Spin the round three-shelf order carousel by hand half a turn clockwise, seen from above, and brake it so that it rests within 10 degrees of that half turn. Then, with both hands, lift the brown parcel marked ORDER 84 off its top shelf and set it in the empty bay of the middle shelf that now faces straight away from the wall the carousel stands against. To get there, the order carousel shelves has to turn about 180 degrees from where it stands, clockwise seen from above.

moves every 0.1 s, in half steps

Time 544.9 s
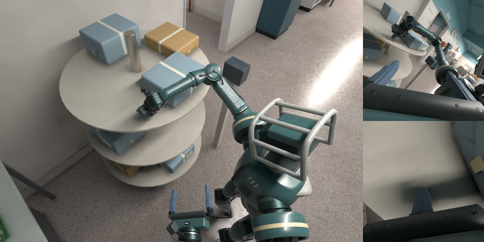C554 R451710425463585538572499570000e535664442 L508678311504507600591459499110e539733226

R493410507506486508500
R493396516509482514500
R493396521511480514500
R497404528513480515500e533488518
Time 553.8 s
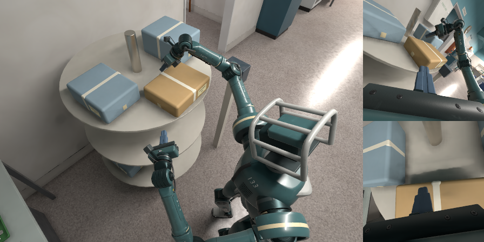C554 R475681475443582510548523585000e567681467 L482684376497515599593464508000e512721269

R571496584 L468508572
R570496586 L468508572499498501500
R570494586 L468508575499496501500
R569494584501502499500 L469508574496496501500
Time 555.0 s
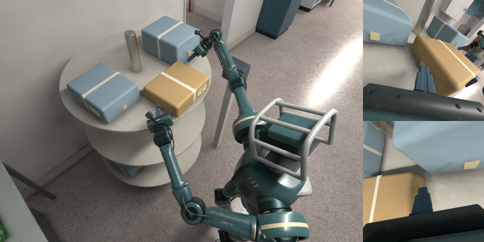C554 R511697509432574496535537586000e581710471 L473698416482530594593474526000e512708301

R508530494 L507518513494496503500
R504514496497498503500 L503510506
hold
hold
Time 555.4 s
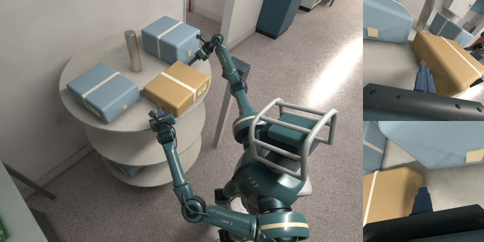C554 R512701508430571492532541586000e583715470 L474700418480532593593476528000e512709302

hold
R497504497 L504504504
R491508492 L509508511
R486512483 L517512520500498500500
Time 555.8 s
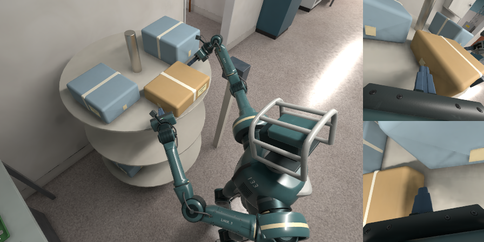C554 R510702506430571492532541585000e583715470 L475701419480532593593476528000e513709303

R483514478500498500500 L520514525
R484510476 L519510527
R487506476 L514506525
R488502475 L513502524
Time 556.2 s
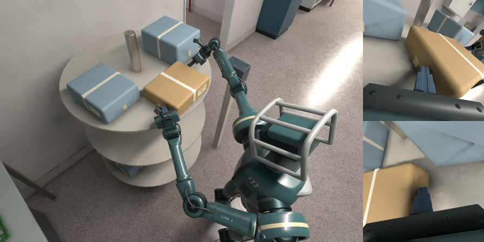C554 R507703502430571493532540586000e584718469 L479703425479532592593476529000e514709306

R488500475 L511500523
R488496475 L514494523
R487490473 L519488527e506480520
R490478476 L521476527e503464517
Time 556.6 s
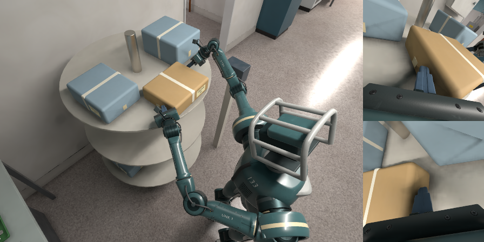C554 R506703500431572495535539585000e584718469 L477703426477534591592476532000e514707307

R494464477 L526464525e504466521
R496458479 L527458524
R494462480 L527460524
R493470482 L526468525
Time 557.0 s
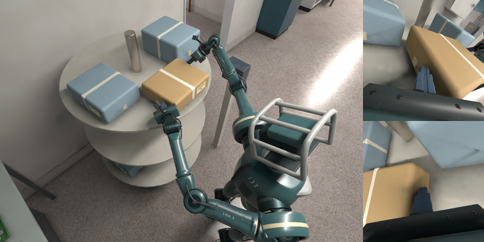C554 R506697500431572495535539585000e582713470 L477696426477534591592476532000e514702308

R494478480 L526478525
R494484480
R494488480 L527490524
hold
hold
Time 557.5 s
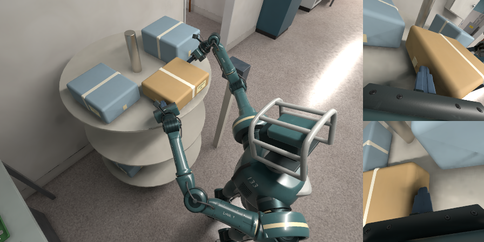C554 R506695500431572495535539585000e582712471 L477695426477534591592476532000e514700308

R494484477 L526486522
R494478475 L527478518
R494474463 L528474505
R493474451497490503500 L530474493504504499500
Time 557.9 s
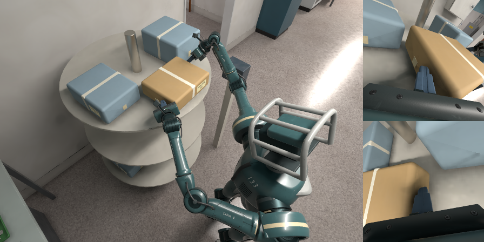C554 R506693498431572495535539585000e582711471 L478692424477534591592476532000e513699307

R491474435 L530474479
R492476422497488503500 L532476464503504500500
R491480407496486504500 L532482447504502501500
R489484394496486504500 L532486436506500500500
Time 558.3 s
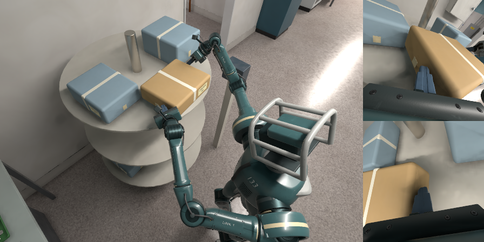C554 R505689487431572493532539586000e581711471 L479689411474534590591477535000e510699294

R489490386497486503500 L532492428504500499500
R491496381497486503500 L533496423503502500500
R492498380496486504500 L533498423504502499500
R491498378496484504500 L531498423504500499500
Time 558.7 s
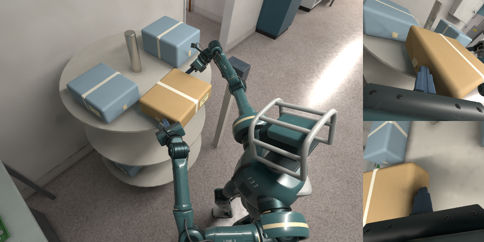C554 R504689466432572490529539588000e581713470 L482689390470534589589477539000e509702273

R491498378496484504500 L531498423503500500500
R492498377496484504500 L531500423503500500500
R492500377494484503500 L531498423504502499500
R493500378494484503500 L529500425504502499500
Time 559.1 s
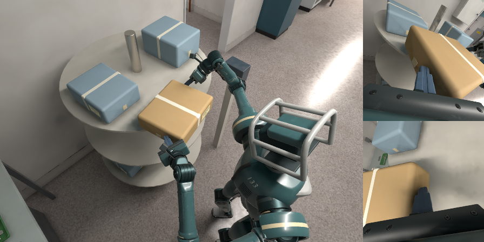C554 R502690445432572487524539589000e580710471 L484689367465534587587477544000e513706254

R495500377494484503500 L526500425504500499500
R493500376494484503500 L525500423503500500500
R493500376494484503500 L526500425503500500500
R495500377494486503500 L526500425504500501500
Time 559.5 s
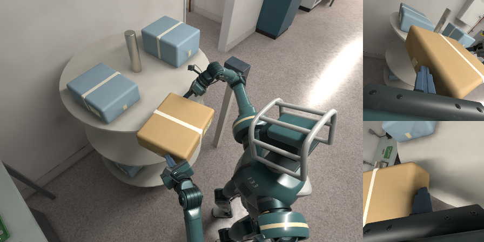C554 R500690424433573484520538590000e578700471 L487690345461534585584477548000e523709235

R496500378494484503500 L525500426506502500500
R496500378494484503500e476422487 L524498428506502500500
R498500385493486501500e470428485 L522500435503500500500
R496500395492486503500e472432480 L519500443
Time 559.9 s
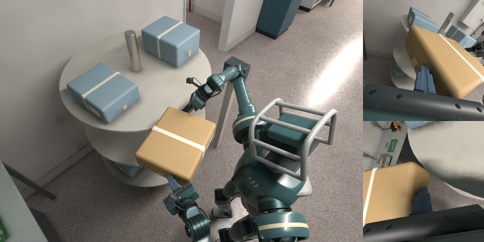C554 R499691403434573481516538591000e574684469 L489690324457534584582476552000e538711219

R496500410493486504500e476440479 L518500459504502501500
R499498424 L515500473
R501496439493490501500 L514500489503504500500
R498494453 L511498503
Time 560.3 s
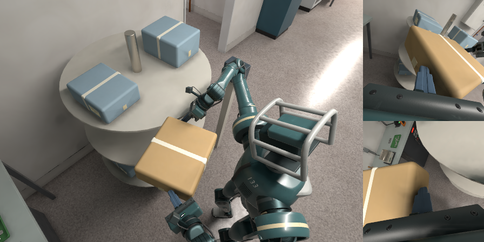C554 R499692391435573480513537592000e570673465 L490690312455534582581477554000e549711212

R500494466492490503500 L511498517
hold
R500492477 L510500527
hold
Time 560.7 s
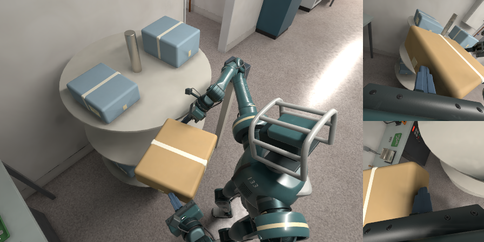C554 R498692389435573479512538592000e569672464 L491690310455535582581477554000e550711211

hold
R501498476 L510502527
R501504476e496510499 L510510527e487512507
R500512477e496520499 L510518527e486522509
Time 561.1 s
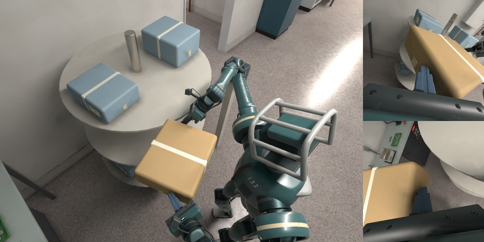C554 R498693389435573479512538592000e569673464 L491692310455535582581477554000e551711211

R498520479e499528499 L509526528e483532509
R500526477e499534499 L509532528e483540509
R501534479e499540499 L509540528e485548510
R500538477e497542500 L509546528e487548507
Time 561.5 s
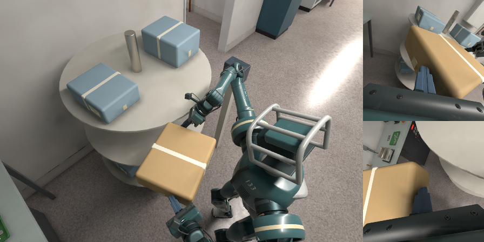C554 R498700389435573479512538592000e569680464 L491699310455535582581477554000e551718211

R500544477e497544500 L510550530e490550507
R500540477e497542500 L512546528e487550507
R501534479e497540500 L512540528e485548510
R503530477e499536499 L510536527e483544509
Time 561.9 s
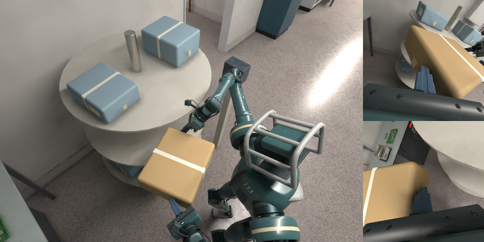C554 R498711389435573479512538592000e569690465 L491709310455535582581477554000e551728210

R500530477e499536499 L509536528506506500500e483544509
R500532477e497538497 L509538528e483546509
R500536477e497542500 L509542528e483548509
R501534476e496540499 L510540527e482548510
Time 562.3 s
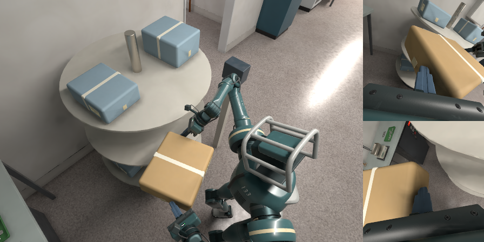C554 R498720389435573479512538592000e569699465 L491718310455534582581476554000e551737210

R501534476e497540500 L510540527e483548509
R501532479e499540499 L512538528e482546510
R501534479e499540499 L510540530e482546510
R500534477e497540500 L509540528e482546510
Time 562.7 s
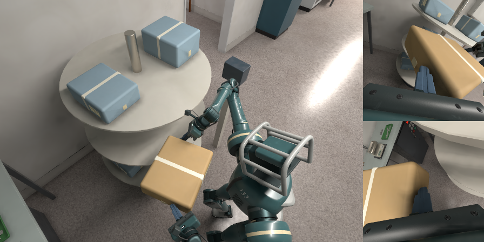C554 R498729389435573479512538592000e569708465 L491727310455534582581476554000e552746210

R500532477e496538499 L509538528e482546510
R500530477e499536499 L510536527e482544510
R500530477e499536499 L512536528e482544510
R500532477e497540500 L509540528e483546509
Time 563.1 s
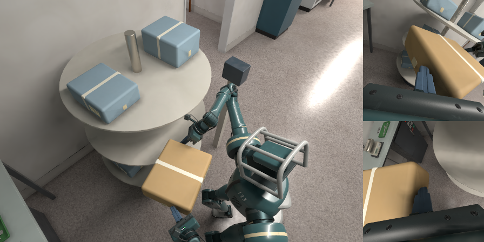C554 R498737389435573479512538592000e569716464 L491736310455534582581476554000e552755210

R500532477e497540500 L509538528e482546510
R503534477e499540499 L509538528e482546510
R503534477e499540499 L510540527e482548510
R500534477e496540499 L510542527e483548509
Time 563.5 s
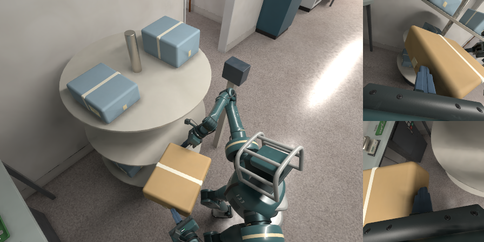C554 R499746389435573479512538592000e569726465 L491745310455534582581476554000e551764210

R500532477e496538499 L509540528e483546509
R500532477e499538499 L509536528e482544510
R500532477e499540499 L510538530e482546510
R500536477e497542500 L510542527e482548510
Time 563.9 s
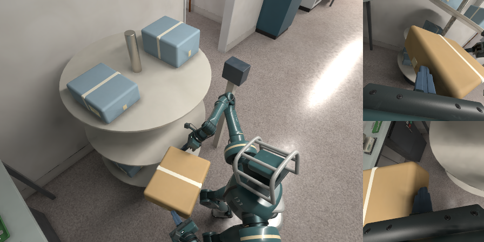C554 R498755389435573479512538592000e569734464 L491754310454534582581476554000e551773210

R500534477e497540500 L510542527e483548509
R500532477e499538499 L509538528e482546510
R501532479e499540499 L509538528e480546511
R500528477e497538497 L509534528e480544511
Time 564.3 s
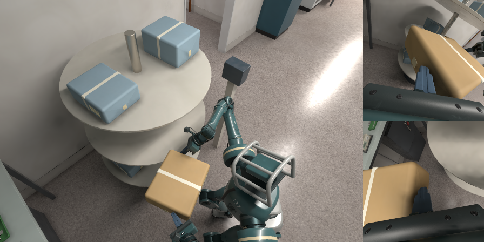C554 R498764389435573479512538592000e569744464 L491763310455534582581476554000e551782210

R500522477e497536497 L510528527e477542511
R500514477e497526497 L512520528e479534513
R501506479e499514499 L510512530e480522511
Re497506500 L509504528
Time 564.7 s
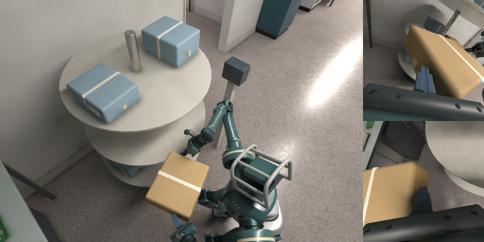C554 R498769389435573479512538592000e569749464 L491768310455534582581476554000e551788211

hold
hold
R498496487 L510502538
R499498501 L507506552
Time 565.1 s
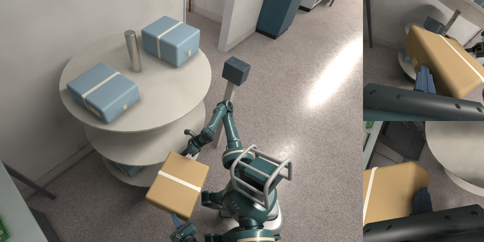C554 R498770390435573479512538592000e569751465 L491768311454534582581476554000e550788211

R499502518493494504500 L506510571503508500500
R499506535 L505512586
R496510555493494504500 L504516607
R495512571 L502520623504510499500
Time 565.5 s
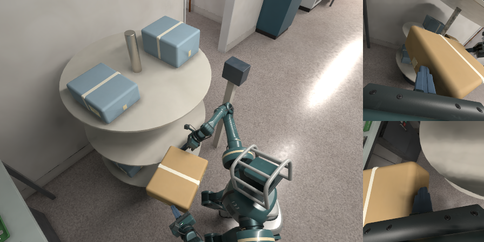C554 R498772402435573479513538591000e574763469 L489771323455534582581477554000e540789218

R496514581494494503500 L502522632
R496516583496496504500 L504522636506510500500
R496518583 L504520636504510501500
R496518583494494503500 L505522637
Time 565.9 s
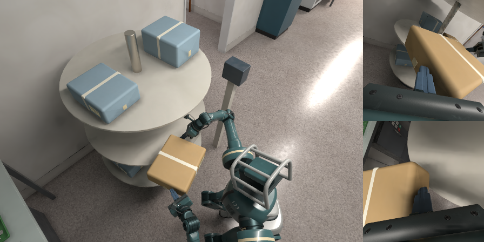C554 R498777425434573480515538591000e580784471 L487776346457534583582477552000e524792234

R496518583494494503500e524562493 L505520637504510499500e439508611
R496518583494496503500 L505520637e448508609
R495518585 L505520637506510500500
R495518585497494503500 L507520636
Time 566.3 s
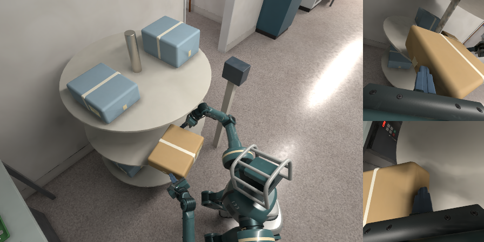C554 R497782448434572481517539591000e584796469 L485781369458534584583477551000e514794255

R495518585497494503500 L507518636503510500500
R495516585 L508518637503510500500
R494518586494494503500 L508518637506510500500e491504617
R494518583497496503500 L511518634506510500500e498498613
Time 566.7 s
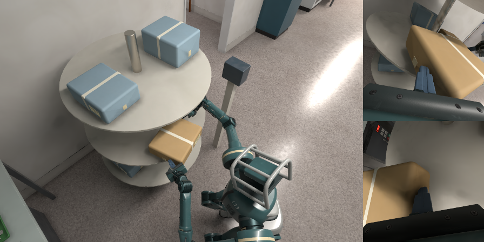C554 R497787471433572482518539590000e585800468 L483787393460535585584477549000e510795276

R494516581497496503500 L509516630506510500500e505496612
R492516579 L509516630e512494610
R489518571 L508516620e518494605
R486518562496494501500 L508516609506510500500
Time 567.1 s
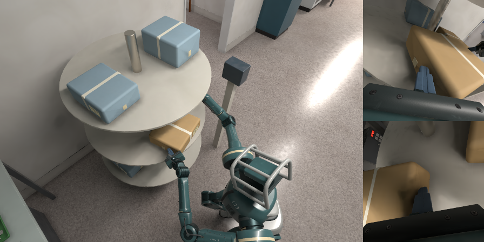C554 R496792493433572483519539590000e584797469 L481792415461535585584477548000e512794296

R482518547 L506518593
R480518531 L505518578
R482518516 L506518562
R483516503 L509516551
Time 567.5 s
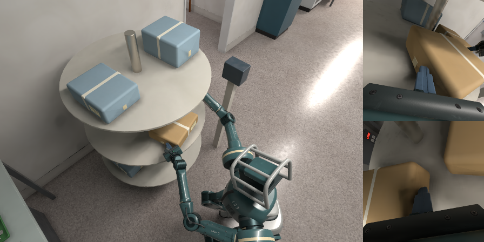C554 R493798505433572483520539590000e582791470 L477798427462535586585477547000e515793308

R487516493 L513514541
R490514487 L516512535
R493510482 L519508530
R494506480 L520504528
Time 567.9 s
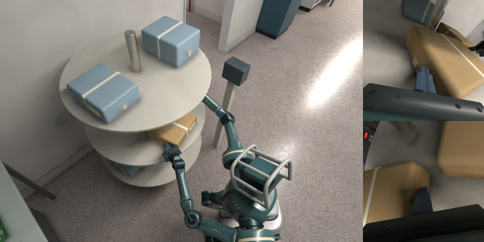C554 R492803507433573484520539590000e582791470 L476803429462535586585477547000e517795310

R494502480 L523498528
R494502480 L521500527
hold
hold
R496502484 L521500524
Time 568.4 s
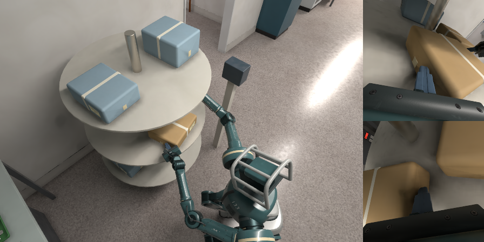C554 R492803507433572484520539590000e582791470 L476803429462534586585476547000e517796310

R497502489 L519500518
R500502500 L514500511
R504502510 L510500501
R514498514497498503500 L504500490
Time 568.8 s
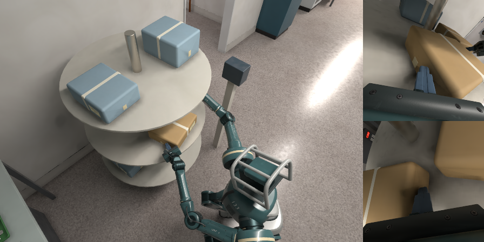C554 R492803509433571481518540590000e581790471 L477803429463533587586476545000e517796309

R526492514 L497498477
R541484504497502506500 L494496463
R555478490497504509500e530552490 L497492455e484498453
R569472475497506511500 L504488448499500499500
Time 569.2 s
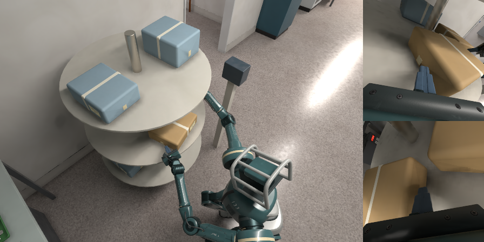C554 R501800509429568481517543589000e584797469 L476802422464533588586476544000e514797302

R578468467497508511500 L508484441
R582470463497508511500 L511482438
R585474460497508511540 L514482435497500500540
R583486456497506509540e554544471 L515482433497498500540
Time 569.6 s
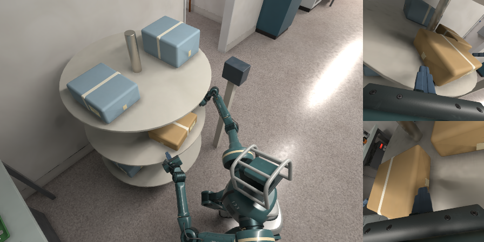C554 R518794501422561485518546587001e592811464 L478799408464534587586476545000e511798288

R580498453497502506540e576528471 L512482433499498499540
R582508451497500503540e587520465 L512482433499500499540
R580514450499498501540e590516460 L514482435499500499540
R573516454500498500540e579514457 L514482443499500499540
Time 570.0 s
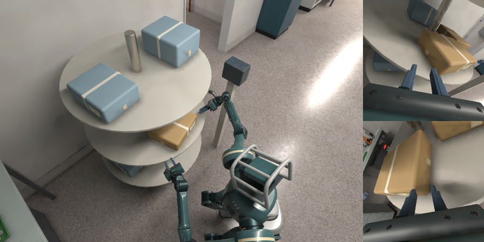C554 R536795491420558486519547586037e610817456 L481795394464535586585476546036e511797275

R562516460500498500540e568508460 L510486450497500500540
R542512471497498500540e546506470 L505490466499500501540
R527508481499500499540 L504494479500500500540
R514504491500500500540 L501498490500500500540
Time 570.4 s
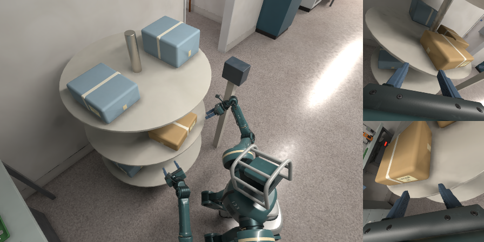C554 R546798485420558485519547586073e620819449 L483792385463536586585476546072e511797267

R506502497500498500537 L500500497500500500538
hold
R497500500
hold
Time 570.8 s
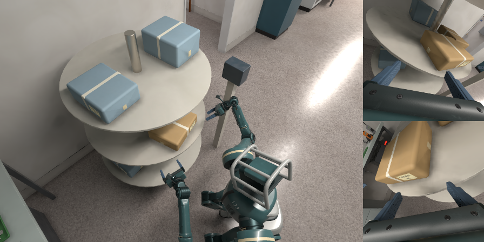C554 R547798484420558485518547586109e621819449 L483792385463536586585476546108e511797267

hold
hold
hold
hold
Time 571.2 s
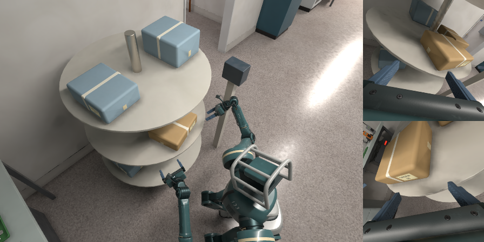C554 R547798484420558485518547586110e620819449 L483792385463536586585476546110e511797267

hold
hold
hold
hold
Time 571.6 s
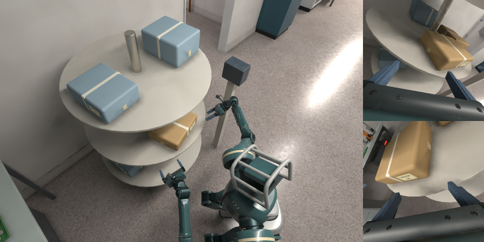C554 R547798484420558485518547586110e620819449 L483792385463536586585476546110e511797267

done
